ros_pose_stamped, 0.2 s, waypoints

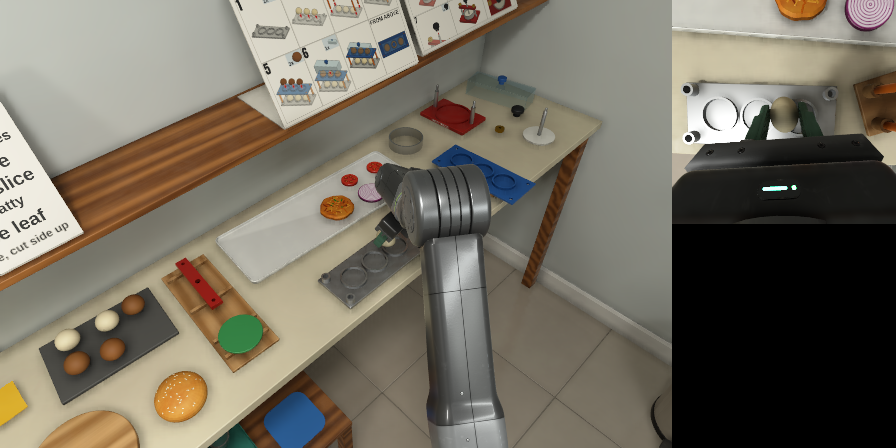R 702 -132 60, 37 21 -91, 50 -86 0, 40. Base. Camera -69 207 935, 69 -19 -70, -32 -95 -5
pose: {position: {x: 0.7018, y: -0.1316, z: 0.0604}, orientation: {x: -0.942, y: -0.254, z: -0.210, w: 0.055}}
gripper: {position: 0.0399}
base: {forward: 0.0000, left: 0.0000, turn_left: 0.000}

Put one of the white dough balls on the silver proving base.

pose: {position: {x: 0.7014, y: -0.1451, z: 0.0724}, orientation: {x: -0.944, y: -0.249, z: -0.210, w: 0.052}}
gripper: {position: 0.0377}
